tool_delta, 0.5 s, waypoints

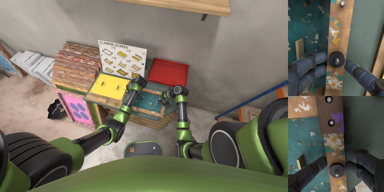R 168 827 373, 0 100 0, 96 0 -27, 25, tips 0 -21 146, 12 21 146, -12 21 147. L -93 826 446, 0 100 0, -96 0 27, 25, tips 0 21 146, 12 -21 147, -12 -21 147. Base. Head -5 62. Camera 859, 0 88 47, 100 0 0

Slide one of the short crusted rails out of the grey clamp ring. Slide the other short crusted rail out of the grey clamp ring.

R500500488500500500482t500524489i500482493m500482493 L500500487501500500482t500478489i500518493m500517493 B500500500
